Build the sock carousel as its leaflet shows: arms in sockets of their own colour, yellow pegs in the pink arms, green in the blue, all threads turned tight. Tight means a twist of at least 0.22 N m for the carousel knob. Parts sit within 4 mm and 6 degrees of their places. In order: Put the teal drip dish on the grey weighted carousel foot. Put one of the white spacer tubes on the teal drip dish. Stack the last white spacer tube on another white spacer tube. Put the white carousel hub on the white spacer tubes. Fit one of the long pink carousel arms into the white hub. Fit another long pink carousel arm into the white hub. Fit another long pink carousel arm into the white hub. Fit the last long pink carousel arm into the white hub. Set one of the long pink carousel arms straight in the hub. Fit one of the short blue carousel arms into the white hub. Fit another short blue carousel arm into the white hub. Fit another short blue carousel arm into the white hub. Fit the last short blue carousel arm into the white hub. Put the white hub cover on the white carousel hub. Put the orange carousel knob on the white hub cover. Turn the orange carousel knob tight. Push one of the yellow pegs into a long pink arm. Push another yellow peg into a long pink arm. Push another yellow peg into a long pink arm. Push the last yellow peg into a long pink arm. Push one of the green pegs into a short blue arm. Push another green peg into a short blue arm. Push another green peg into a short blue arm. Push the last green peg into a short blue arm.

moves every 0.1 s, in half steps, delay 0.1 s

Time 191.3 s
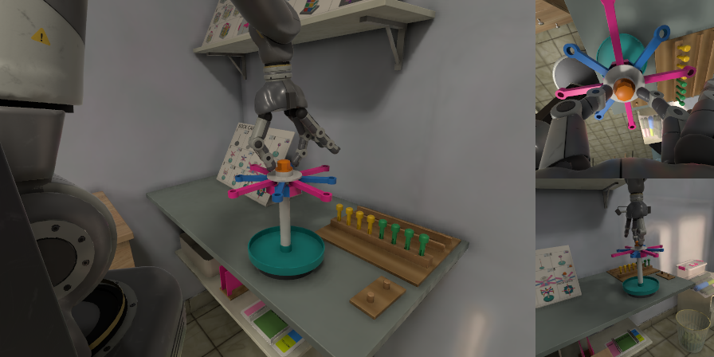C519 R509543405504600502589495546040t500467676i530625657m500531678r470622660e462437324

R500500500500412500500
R500500500500412500500
R500500500500410500500
R500500498500412500500
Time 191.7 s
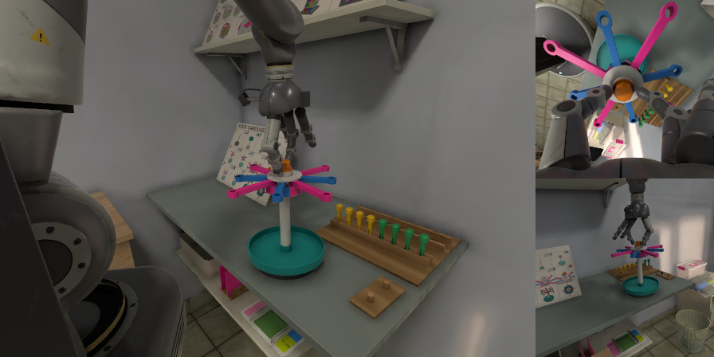C519 R509543406502600505538495592040t500467676i530625657m500531678r470622660e462437323

R500500498500412500500
R500500500500412500500
R500500500500412500500
R500500500500410500500
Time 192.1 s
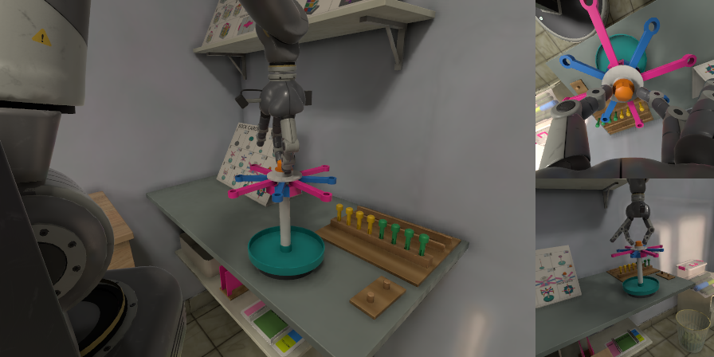C519 R509543405498600505471495595040t500467676i530625657m500531678r470622660e463437323

R500500500500408500500
R502500500500408500500
R500500502500408500500e520504502
R500500500500408500500
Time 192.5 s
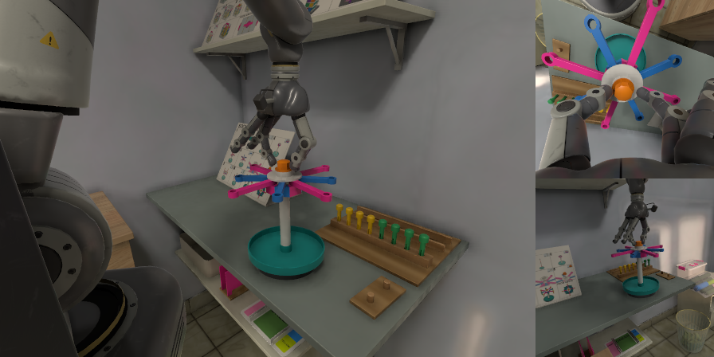C519 R509543406496600503415495553040t500467676i530625657m500531678r470622660e466438324

R502500500500414500500
R500500500500424500500
R500500500500452500500
R500500500500482500500
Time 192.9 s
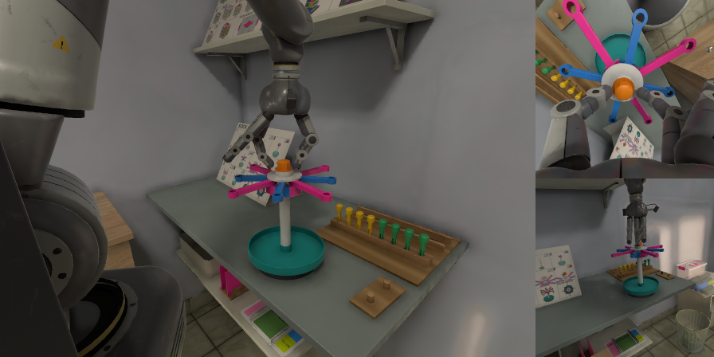C519 R509543405495600500400495494040t500467676i530625657m500531678r470622660e469439324

hold
hold
hold
hold
hold
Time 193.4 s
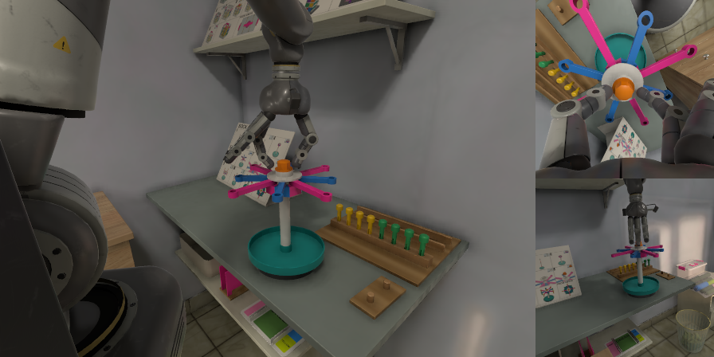C519 R509543406495600500401495490040t500467676i530625657m500531678r470622660e470439324

R500502498
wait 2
Rt500502500m500498500r500503497
Rt500505500m500495500
Rm500495500
Rt500505500m500495500
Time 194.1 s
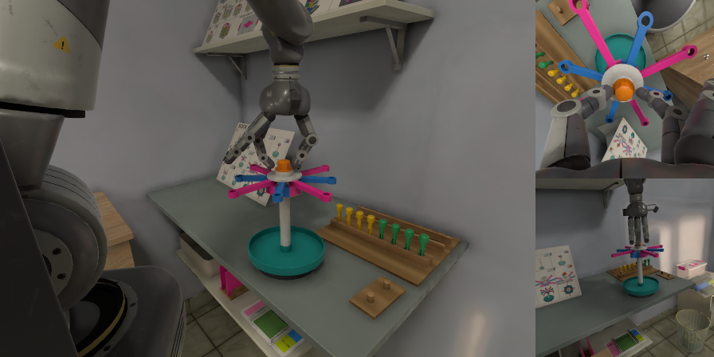C519 R509543405495600500401495490037t500469676i530625657m500529678r470621660e470439324

Rt500505500m500495500
Rt500499500m500495500
Rt500499500m500495500
Rt500508497i500499501m500489496r500503497
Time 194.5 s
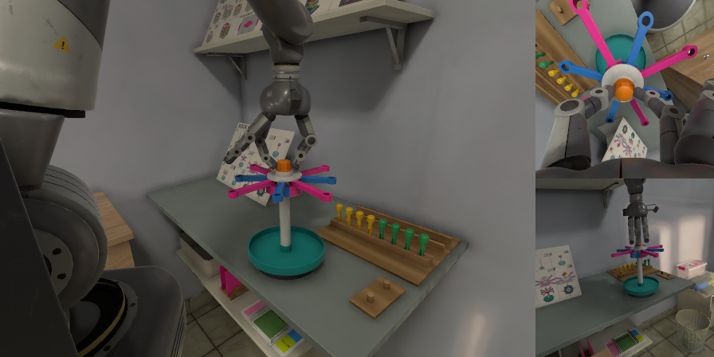C519 R509543405495600500401495490028t500471676i530625657m500523679r470621660e470439324

Rt500519493i500496504m500475489r500499500
Rt500528489i500492507m500463481r500496503
Rt500528489i500491507m500462480r500494505
R500498500500518500500i500492507r500495504
R500498500500542500500i500492506r500496502
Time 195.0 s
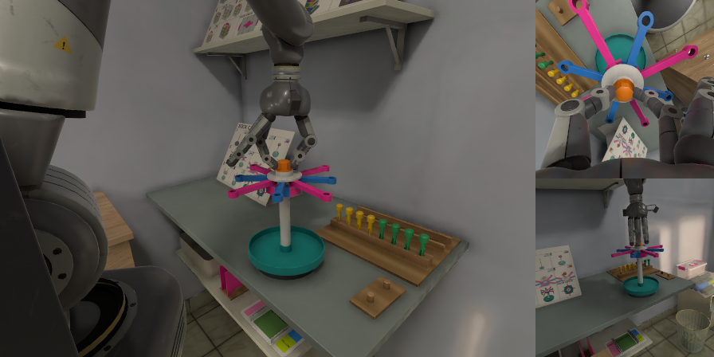C519 R509544405495600500401495490023t500474675i530618663m500521677r470613667e470439324

R498500500500564500500i500492505r500497502
R498500502500582500500i500492505r500497502
R498502502500592500500i500494504r500494504
R498502502500594498500i500493504r500496503
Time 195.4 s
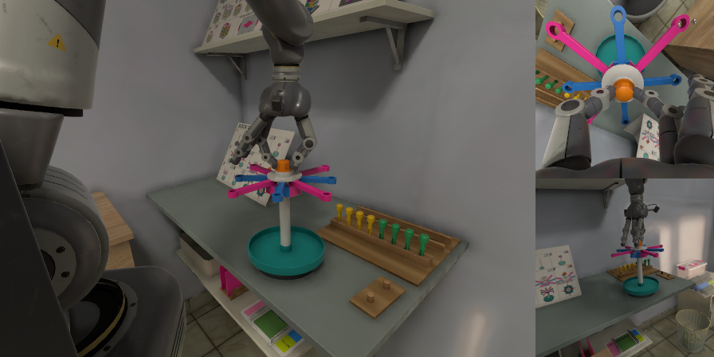C519 R509544405495600502407494536023t500475675i530607670m500521677r470609669e468439324

R498502502500592498500
R500504502500590500500i500497501r500501499
R500504502500588500500i500497501r500502498
R500504502500588500500
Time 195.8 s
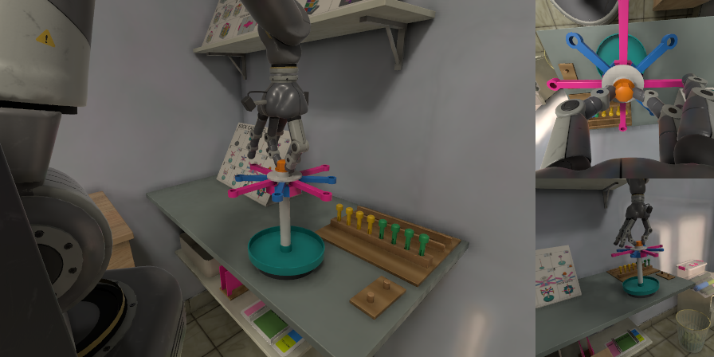C519 R509544405498600505454495589023t500475675i530601674m500521677r470605672e465438323

R500504502500588500500i500496502r500497501
R500504502500588500500i500496502r500494503
R500504502500590500500r500493504
R500504502500590500500r500493503
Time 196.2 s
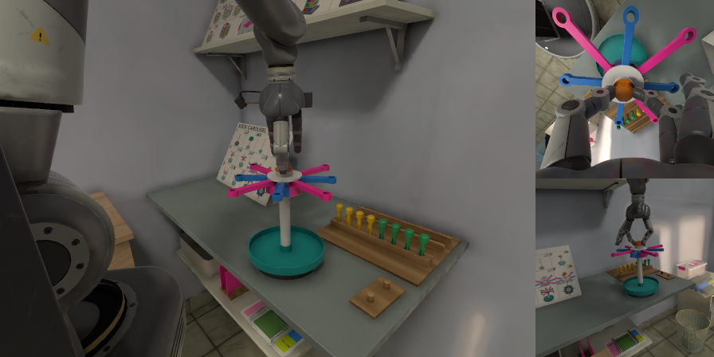C519 R509544406501600505521494598023t500475675i530597676m500521677r470603672e462437323

R500504502500588500500
R500504502500588500500i500499500r500496502
R500504502500590500500
R500504502500592500500e506504508
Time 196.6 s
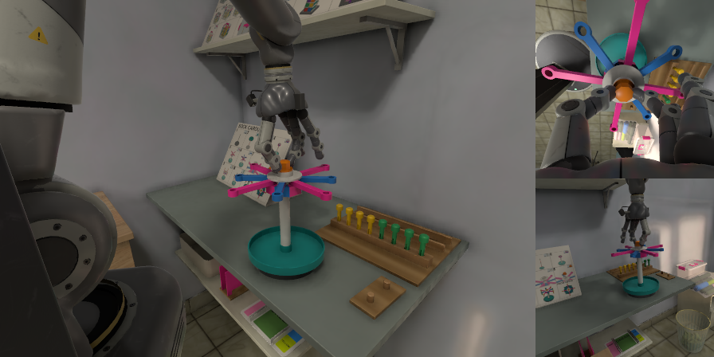C519 R510544405505600503579494561023t500475675i530595676m500521677r470596675e461437324

R500504502500594500500
R500504502500594500500
R500504502500594500500
R500504500500596500500
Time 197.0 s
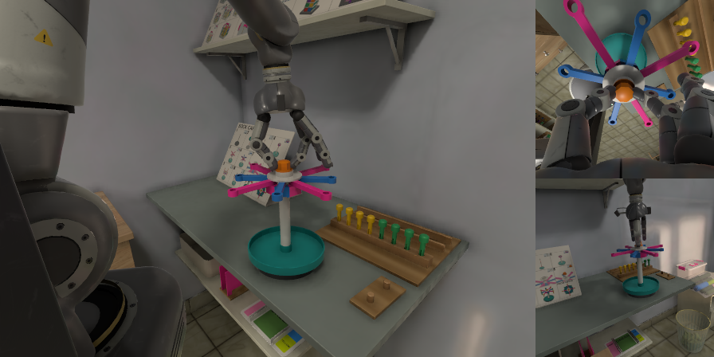C519 R510544405506600500600494494023t500475675i530595676m500521677r470595676e461438326

R500504500500590500500
R500504500498578500500
R500504500498552502500
R502504500500522502500
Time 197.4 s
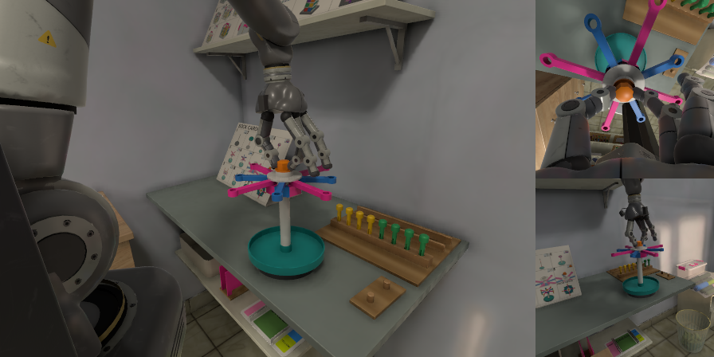C519 R509544405505600496575494434022t500475675i530595676m500521677r470595676e461438328

R500504500500508500500
hold
hold
Rt500525490m500463482r500499500
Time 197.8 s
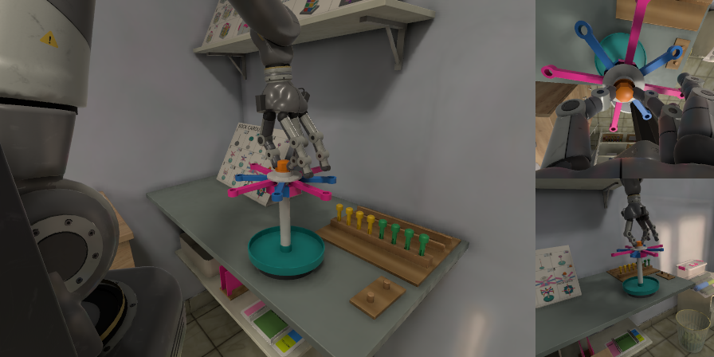C519 R509544405504600496569494427023t500475675i530595676m500521677r470594677e461439329

Rt500512496m500481493
R500502500t500499500m500499500r500501500
Rt500498500m500501500r500501500
R502498500t500497500m500502500
R502492500t500496500m500503500
R502486502500500500500t500495500i500510495m500505500r500509495
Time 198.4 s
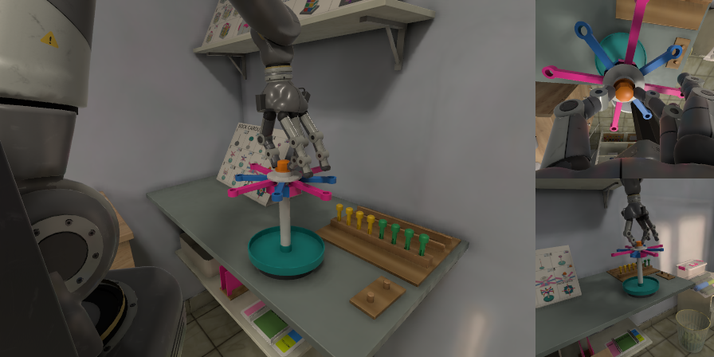C519 R510544405504600495568494427029t500472675i530595676m500524678r470596676e461439329

R504474506502498500500t500495500i500519489m500505500r500517491
R510466514502494498500t500498501i500520488r500520487
R523464530504482494500i500518488r500517487
R535470549508470492500t500501500i500511492r500511491
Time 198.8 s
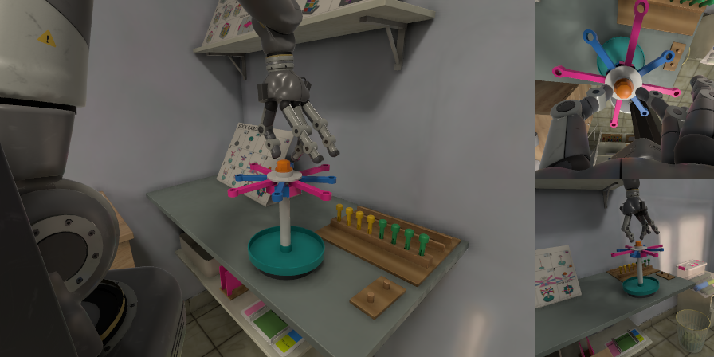C519 R512537408505600497570494429038t500467676i530614666m500529678r470613667e461438328

R547486567514460490500i500508494r500511491
R556506577518452488500r500507494
R556528577518450490500r500504496
R554548573516452494500i500501499e551524535
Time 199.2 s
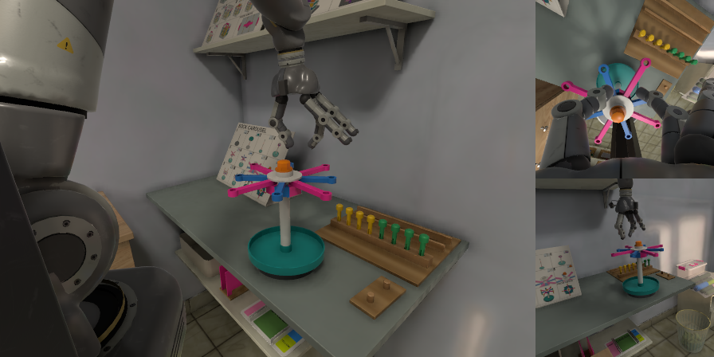C519 R522536423512599510589494455038t500468676i530624658m500530678r470623659e465441333

R555566565512456498500
R557578555506460500500
R557586543498460500500
R557592533492458498500
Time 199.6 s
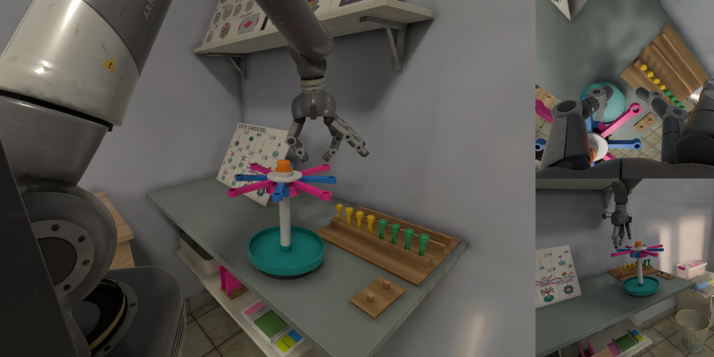C519 R535551437508598518599494487038t500468676i530625657m500530678r470624657e478449343

R559594523488456498500
R558594517484456498500
R552586509484458496500
R542574503486464494500
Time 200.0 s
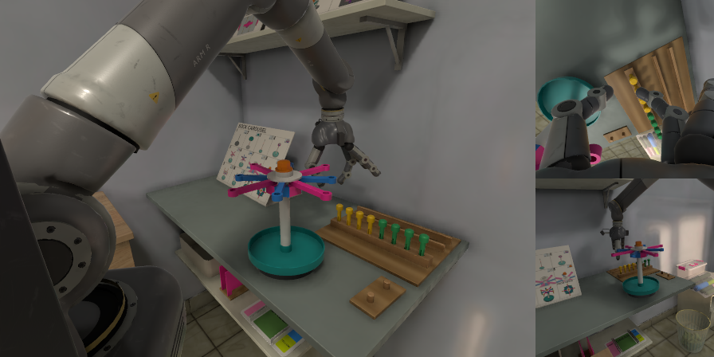C519 R547571441504600508598495521038t500468676i530625657m500530678r470624657e493465357

R530550499492474494500
R518530500494484496500
R510514500498492498500
R502504500500498498500
